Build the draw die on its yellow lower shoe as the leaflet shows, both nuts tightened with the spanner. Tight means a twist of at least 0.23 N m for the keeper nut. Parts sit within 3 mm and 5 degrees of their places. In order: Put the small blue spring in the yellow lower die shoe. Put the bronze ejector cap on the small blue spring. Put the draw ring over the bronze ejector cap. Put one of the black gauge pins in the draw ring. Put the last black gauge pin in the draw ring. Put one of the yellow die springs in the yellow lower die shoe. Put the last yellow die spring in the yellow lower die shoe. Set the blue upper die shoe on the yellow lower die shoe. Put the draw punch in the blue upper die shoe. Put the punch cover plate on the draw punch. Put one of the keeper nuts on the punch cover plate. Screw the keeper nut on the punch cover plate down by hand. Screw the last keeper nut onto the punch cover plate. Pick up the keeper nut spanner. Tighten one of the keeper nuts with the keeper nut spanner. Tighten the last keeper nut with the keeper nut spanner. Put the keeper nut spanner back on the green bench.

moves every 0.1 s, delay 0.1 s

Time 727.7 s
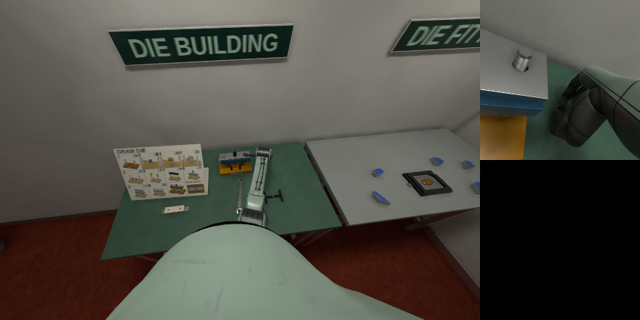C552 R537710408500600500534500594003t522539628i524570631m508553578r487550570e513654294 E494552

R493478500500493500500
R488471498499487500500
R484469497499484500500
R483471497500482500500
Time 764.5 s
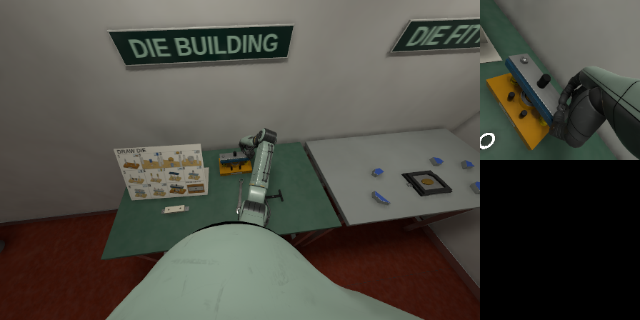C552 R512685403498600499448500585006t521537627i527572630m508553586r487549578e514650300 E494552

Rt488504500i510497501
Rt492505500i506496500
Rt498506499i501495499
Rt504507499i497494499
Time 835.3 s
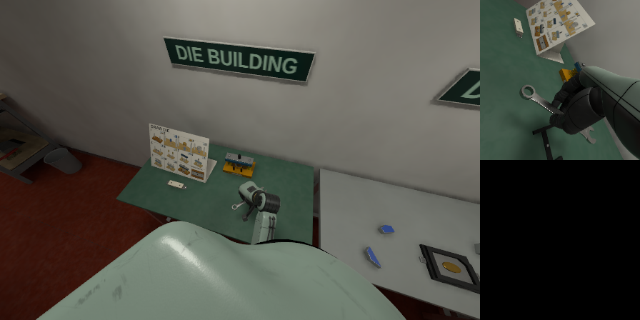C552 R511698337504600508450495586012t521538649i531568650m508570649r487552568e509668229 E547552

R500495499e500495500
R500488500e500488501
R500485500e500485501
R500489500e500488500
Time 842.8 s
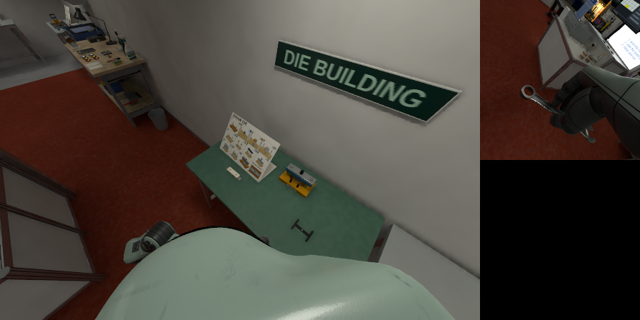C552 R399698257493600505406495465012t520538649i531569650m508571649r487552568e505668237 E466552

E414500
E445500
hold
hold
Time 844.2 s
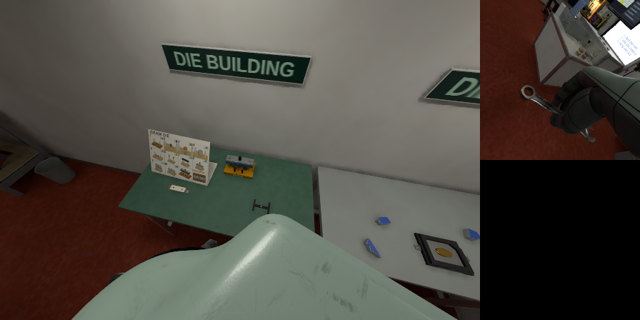C552 R397695225491600502423494436012t520538649i531568650m508571649r487552568e502668236 E444552

R508494551501509500500
R510495551501509499500
R511496551501509499500
R513497551501509499500
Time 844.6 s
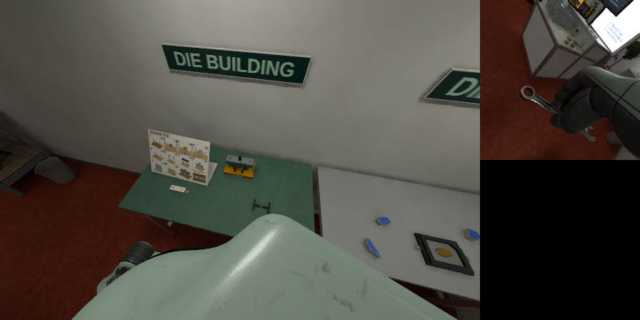C552 R401692250491600503415494448012t520538649i531568650m508571649r487552568e500668233 E444552

R515498550502509499500
R517499550502510499500
R519500549501510499500
R521501548501510499500
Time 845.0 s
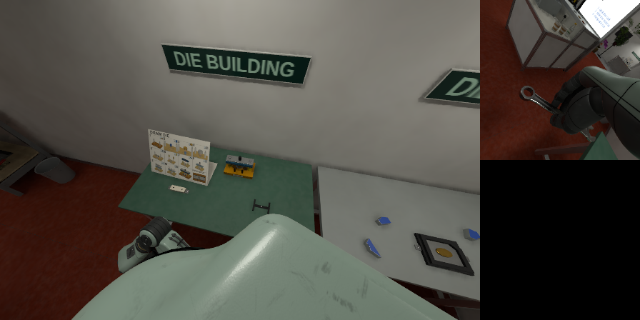C552 R408691273492600504408494461012t520538649i531568650m508571649r487552568e497668233 E444552

R522502547501510499500
R524502546501510499500
R527503545502509499500
R529504543502509499500
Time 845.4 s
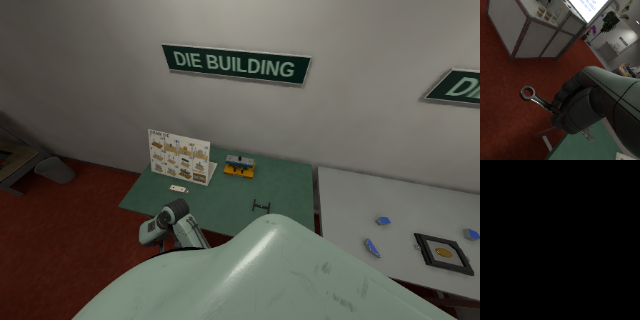C552 R418692293493600505403494475012t520538649i531568650m508571649r487552568e493668236 E444552

R531504542501510499500
R533504540501510499500
R534505539501509499500
R536505538501509499500
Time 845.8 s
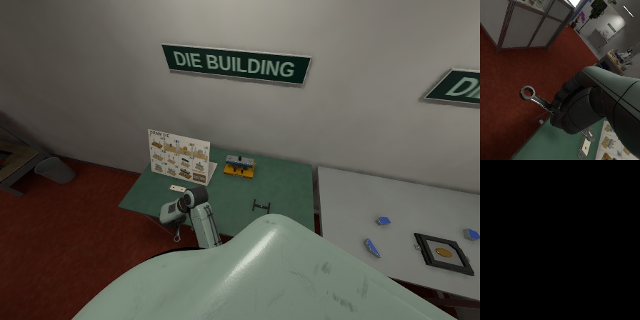C552 R432694311493600507401494489012t520538649i531568650m508571649r487552568e491668240 E444552

R537505536501509499500
R538505535501509499500
R539505534500508498500
R541504533500508498500
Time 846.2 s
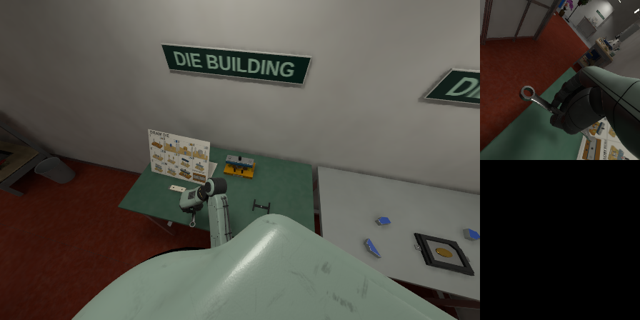C552 R449697327494600507400494503012t520538649i531568650m508571649r487552568e491668248 E444552

R542504532501508499500
R542504531501507499500
R542503530501507499500
R543502529500507499500
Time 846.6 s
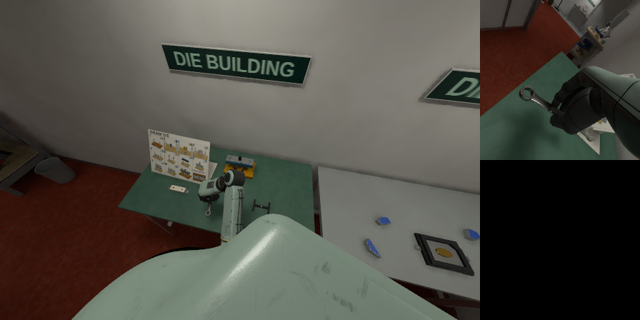C552 R467699341495600508401494514012t520538649i531568650m508571649r487552568e494666257 E444552

R543502529500507499500
R543501530501506499500
R544500530501506499500
R544500529500505499500
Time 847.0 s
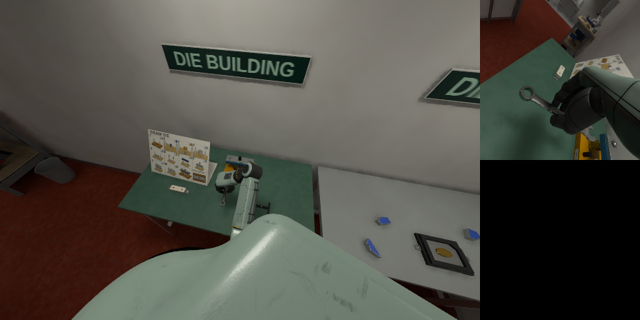C552 R487700355496600509403494523012t520538649i531568650m508571649r487552568e501663268 E444552

R543500529500505499500
R542499530501505499500
R539500529501504498500
R530504524501503499500
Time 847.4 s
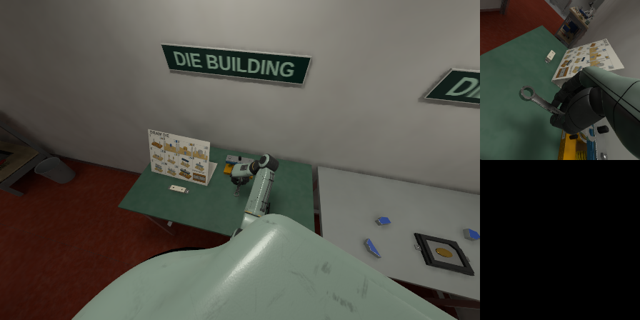C552 R504700366496600508405494530012t520538649i531568650m508571649r487552568e507659277 E444552

R520507516501502499500
R509505508
hold
hold
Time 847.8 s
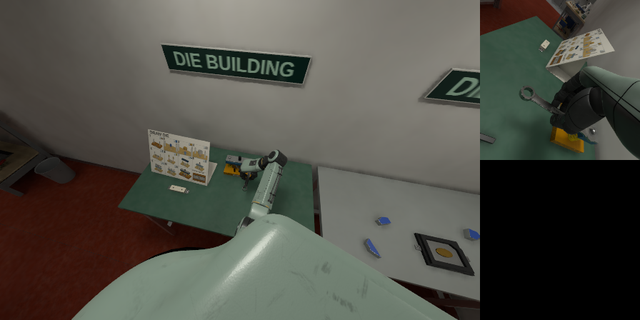C552 R513702374498600509406495533012t520538649i531568650m508571649r487552568e512654285 E444552

hold
hold
hold
R500500500
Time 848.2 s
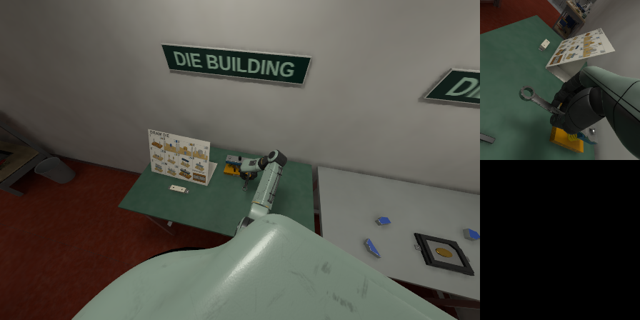C552 R513702374498600509406495533012t520538649i531568650m508571649r487552568e512654284 E444552

R500501500
R500503500501499500500
R499503501501498500500t504518495i497489496
R499502500501498500500
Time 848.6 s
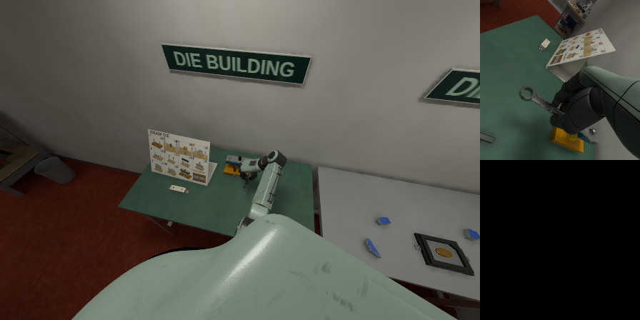C552 R513703374498599510405495532012t520538649i531568650m508571649r487552568e512654285 E444552

R500502500
R500503500501499500500
R499502502501499500500
R499501503501499500500
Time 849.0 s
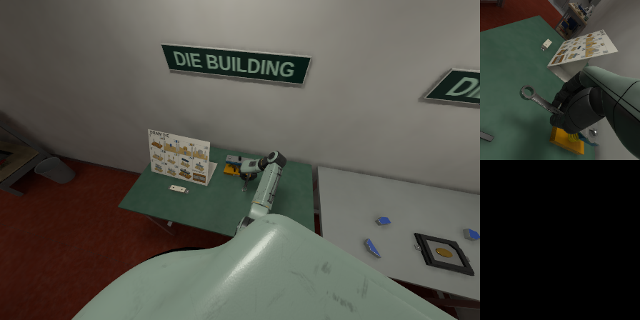C552 R513705375498599511405494530012t520538649i530569650m508571649r487552568e512654285 E444552

R500500504
R500500505
R500499506
R500499508
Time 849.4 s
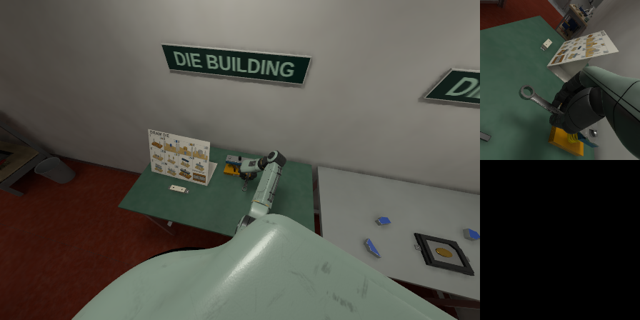C552 R513705376497599511404494529012t522538649i530569650m508570649r487552568e513653287 E444552

R501499509t500518494m500495498
R500500500500500500500
R500499498t496518494m500496499
hold
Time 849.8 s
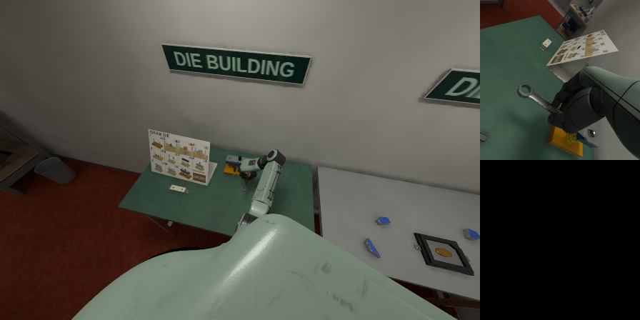C552 R512705376497599511404494529012t523538649i530569650m508571649r487552568e512653287 E444552

hold
hold
hold
R501498496501500500500
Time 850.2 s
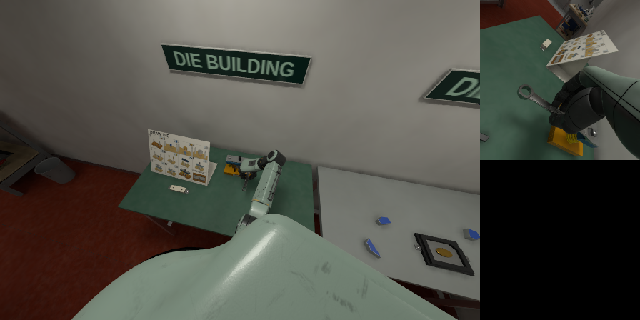C552 R513705376497599511404494529012t522538649i530569650m508571650r487552568e512653287 E444552

R501496492
R500497493t498517495m499494497
hold
hold
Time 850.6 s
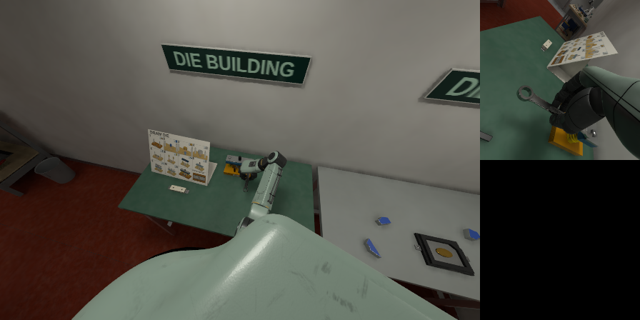C552 R513704374497599512404494529013t521538649i530568650m508572650r487552568e512655284 E444552

hold
hold
R500500500500501500500
R500500500
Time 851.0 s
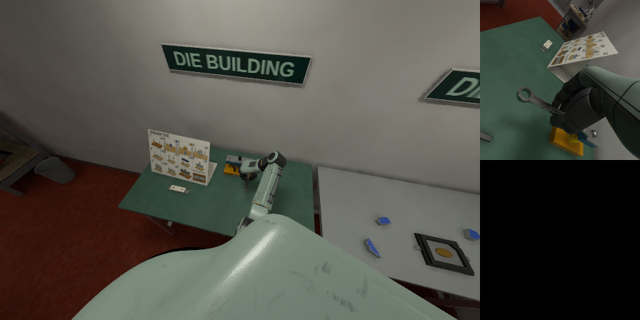C552 R513704374497599512404494529013t520538649i530568650m508572650r487552568e512654284 E444552

R500500501500502500500
hold
R500501501501502500500
R500501502
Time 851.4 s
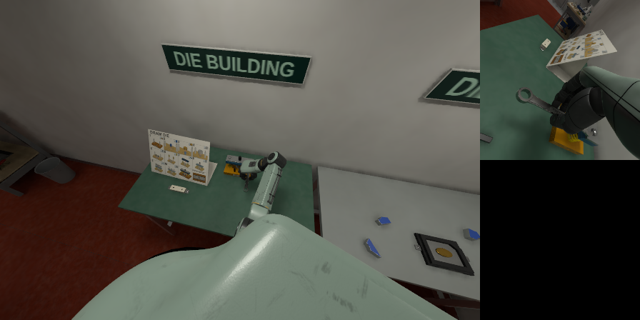C552 R513705375498599512405494531013t520538649i530568650m508572650r487552568e512655284 E444552

R501500503
R501500505500501500500t499518494i499491496m500492497
R501500506
R500500501500500500500
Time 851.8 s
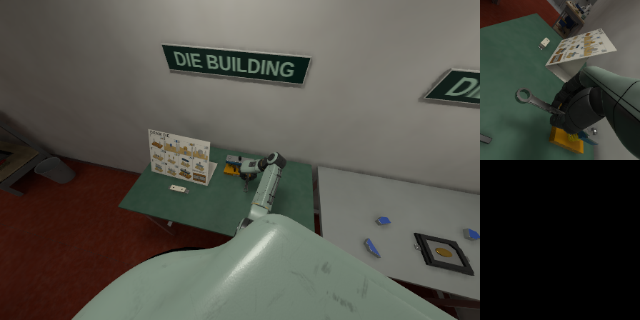C552 R513705375498599512406494533013t520538649i530568650m508572650r487552568e512655284 E444552

R501499500
hold
hold
hold
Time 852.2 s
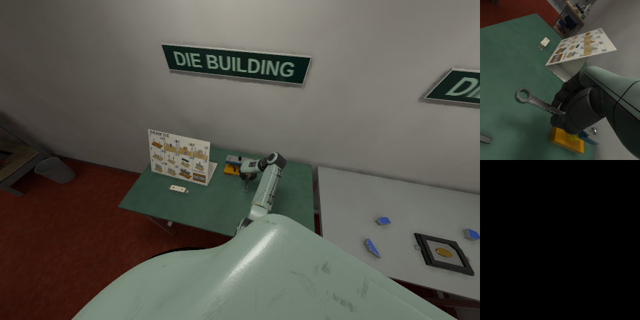C552 R513705375497599512406494533012t519538649i531568649m508572650r487552568e512655284 E444552

hold
hold
R501498501501500499500
R501496500
hold
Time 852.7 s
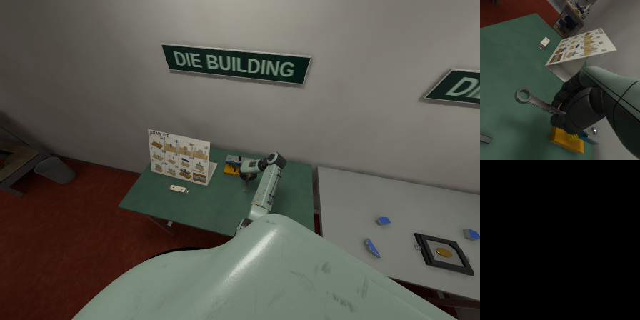C552 R513705375498599513406494533012t519538649i531568649m508572650r487552568e512655283 E444552

hold
R500500501
hold
hold
R501500501501501500500
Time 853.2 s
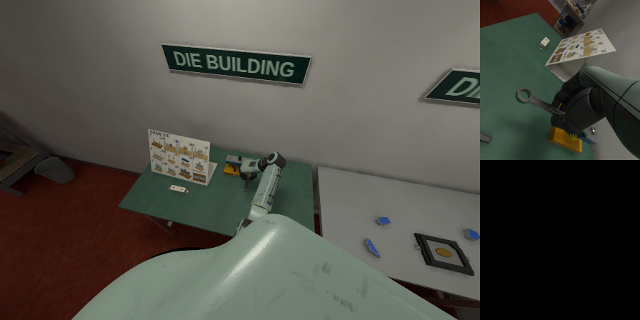C552 R513704375498599513406494533012t519538649i531568649m508572650r487552568e512655283 E444552

R503501501
R503500501501501500500t502518495i498491497
R503500501502501500500
hold
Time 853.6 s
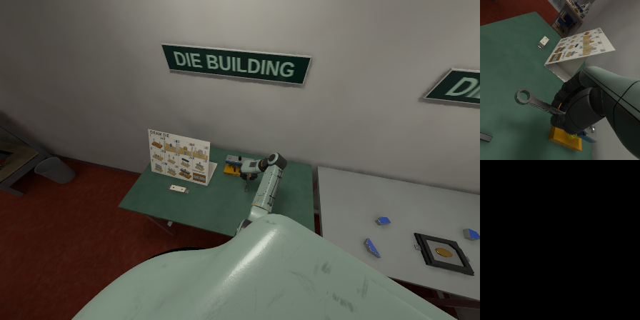C552 R514705375498599515406493534013t519538649i531567649m508573650r487552568e512656282 E444552

R502501502502500500500
R502500503
R502500505502501500500
R502499507i498492497m499491495
